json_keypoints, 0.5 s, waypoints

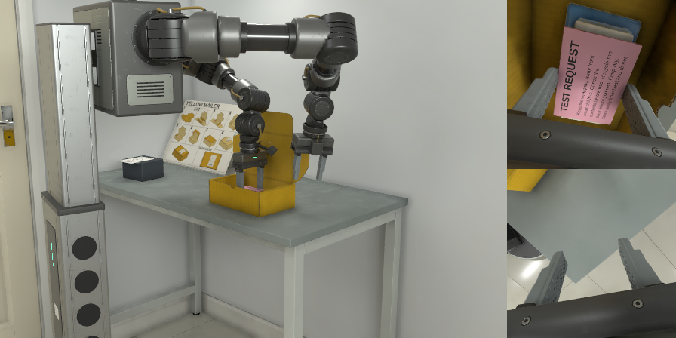R 512 -177 146, -4 17 -98, 96 -28 -8, 60. L 470 83 58, 0 -1 -100, -97 -24 0, 74. Base. Camera -463 -1555 525, 49 85 -21, 87 -50 0
{"right": {"points": [516.0, -197.9, 264.6, 473.1, -166.2, 149.8, 549.9, -188.5, 143.1]}, "left": {"points": [469.6, 84.2, 177.8, 424.4, 72.4, 57.8, 515.4, 94.6, 57.9]}, "base": [0.0, 0.0, 0.000]}

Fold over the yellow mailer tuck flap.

{"right": {"points": [516.2, -197.6, 264.5, 473.3, -165.9, 149.8, 550.1, -188.2, 143.0]}, "left": {"points": [469.4, 85.2, 177.7, 416.9, 71.7, 57.6, 522.5, 97.4, 57.7]}, "base": [-0.1, 0.0, 0.000]}
